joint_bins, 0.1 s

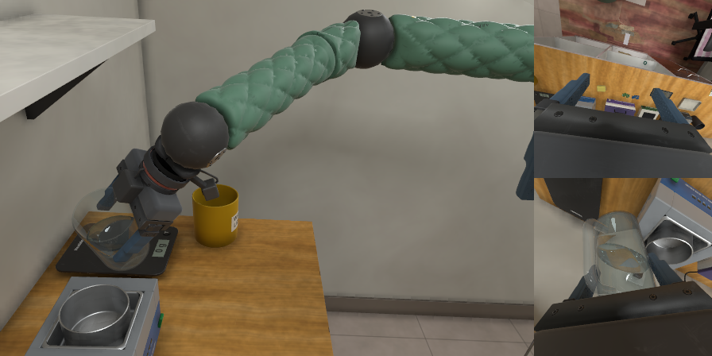R joints 92 15 -100 73 57 -66 30, 1039 43 208, 62 -6 -78, -48 77 -43, 85. L joints 122 66 -101 123 110 -98 57, 604 333 431, 0 0 -100, 0 100 0, 110. Torso joints 763. Camera 821 561 576, -2 -89 -46, -100 -1 5

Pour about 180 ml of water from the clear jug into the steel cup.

128 128 128 128 128 128 128 174 128 128 128 128 128 128 128 255 128
